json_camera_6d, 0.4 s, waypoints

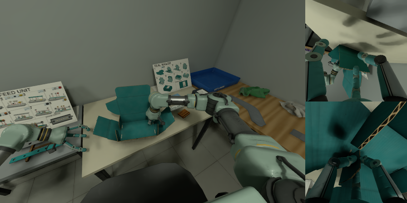R -9 139 718, -13 63 77, -98 1 -18, 0, tips 0 -6 144, 2 7 145, -7 4 146. L -394 200 590, 66 28 70, -75 18 64, 72, tips 0 13 146, 69 -40 147, -34 -19 147. Base. Camera 1412, 0 -76 -65
{"right": {"position": [-0.009, 0.139, 0.718], "rotation": [0.119, 0.779, -0.616, -0.984, 0.010, -0.177], "gripper": 0.000, "thumb": [0.000, -0.006, 0.144], "index": [0.002, 0.007, 0.145], "middle": [-0.007, 0.004, 0.146]}, "left": {"position": [-0.394, 0.200, 0.590], "rotation": [-0.052, 0.944, -0.325, -0.747, 0.179, 0.641], "gripper": 0.072, "thumb": [0.000, 0.013, 0.146], "index": [0.069, -0.040, 0.147], "middle": [-0.034, -0.019, 0.147]}, "base": [0.000, 0.000, 0.000]}

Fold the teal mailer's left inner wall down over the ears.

{"right": {"position": [-0.009, 0.143, 0.719], "rotation": [0.121, 0.773, -0.622, -0.983, 0.007, -0.182], "gripper": 0.043, "thumb": [0.000, 0.021, 0.124], "index": [-0.030, -0.017, 0.109], "middle": [0.029, -0.017, 0.109]}, "left": {"position": [-0.311, 0.206, 0.613], "rotation": [0.046, 0.965, -0.258, -0.701, 0.215, 0.680], "gripper": 0.072, "thumb": [0.000, 0.013, 0.146], "index": [0.069, -0.040, 0.147], "middle": [-0.034, -0.019, 0.147]}, "base": [0.000, 0.001, -0.001]}
